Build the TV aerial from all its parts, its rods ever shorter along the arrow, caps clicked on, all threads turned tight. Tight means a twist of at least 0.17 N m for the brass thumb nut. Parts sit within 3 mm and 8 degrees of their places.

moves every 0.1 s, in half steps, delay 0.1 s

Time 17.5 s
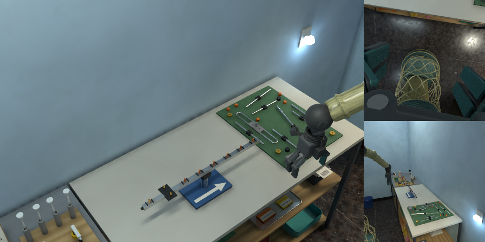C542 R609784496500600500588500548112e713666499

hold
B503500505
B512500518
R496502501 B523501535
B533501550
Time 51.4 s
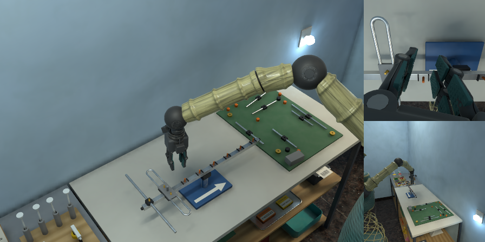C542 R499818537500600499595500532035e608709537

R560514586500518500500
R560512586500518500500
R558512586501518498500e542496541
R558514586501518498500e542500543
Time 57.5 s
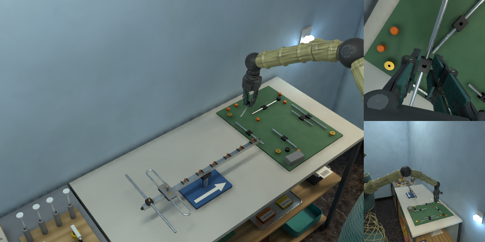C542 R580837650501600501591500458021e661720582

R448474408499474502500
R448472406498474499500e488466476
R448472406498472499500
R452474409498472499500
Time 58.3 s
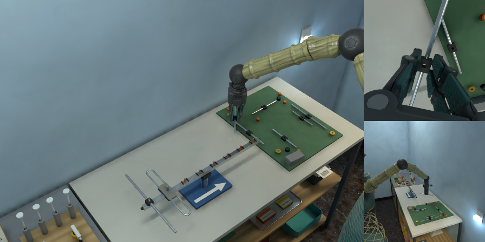C542 R558826609500600500600500498021e653704569

R450474406500474500500e479478473
R450474408500474500500e477480472
R450474408498472499500
R450476408498472499500
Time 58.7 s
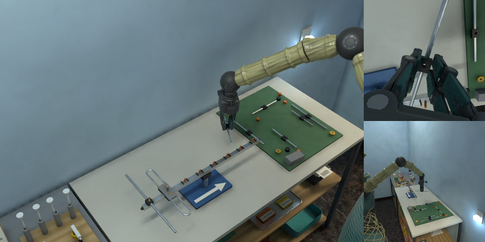C542 R547820588501600501598499519021e647700563

R450478406499474502500e471486471
R450478406499474502500e470490473
R450480406500474500500e467492472
R448484406498474499500
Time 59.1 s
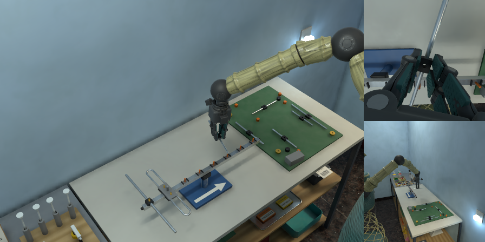C542 R536816567500600501592500538021e639697556

R448486406498474499500
R450488408500474500500e461498470
R453490411499474502500e462502472
R462496429499480502500e469504476
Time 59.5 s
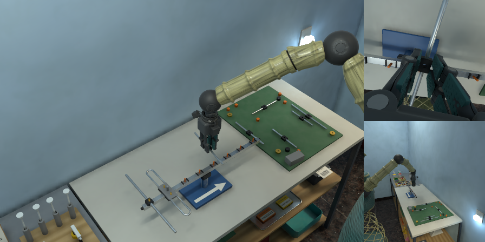C542 R525813547500600501583500556021e630696548

R475500451500488500500
R488500478498494499500
R495498494
hold
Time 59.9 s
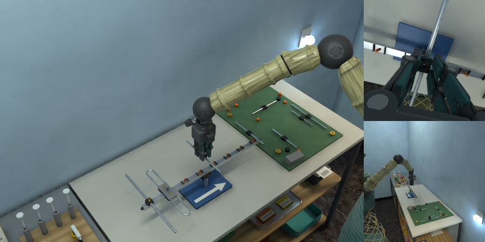C542 R521813540500600500579500561021e627697546

hold
R495512482
R489524466
R486534461
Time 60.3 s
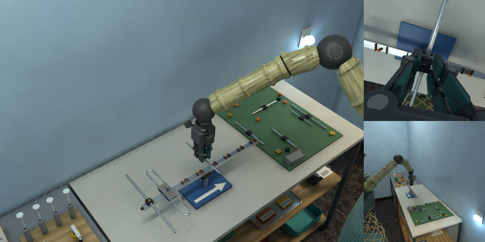C542 R520816537500600500579500561021e624698544

R487536465
R494530479
R498522491
R501520496e495512509
